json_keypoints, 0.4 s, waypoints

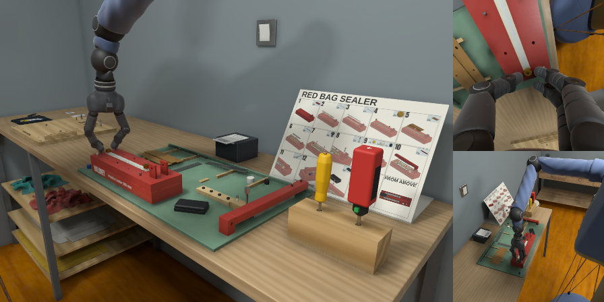R 536 162 100, -4 13 -99, -98 20 6, 20, tips 0 -22 176, 15 20 178, -15 20 178. Camera 260 -917 406, 54 79 -30, 82 -57 0
{"arm": {"points": [540.1, 146.6, 218.4, 555.0, 158.5, 98.3, 516.0, 166.3, 100.8], "thumb": [0.0, -22.1, 176.4], "index": [15.2, 20.1, 178.4], "middle": [-15.2, 20.4, 177.9]}}

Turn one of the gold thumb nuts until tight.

{"arm": {"points": [546.6, 152.1, 218.7, 549.5, 170.7, 98.5, 514.6, 151.4, 101.3], "index": [15.2, 20.2, 178.3], "middle": [-15.2, 20.5, 177.9]}}
